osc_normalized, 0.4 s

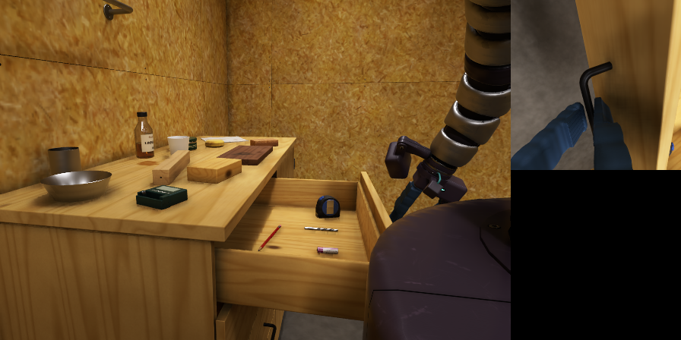R 695 1 53, 25 39 -88, 1 91 41, 14. Camera -113 163 369, 95 21 -21, 21 -98 -1

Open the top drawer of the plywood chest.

[-0.016, -0.020, 0.059, 0.000, -0.004, 0.004, 0.55]
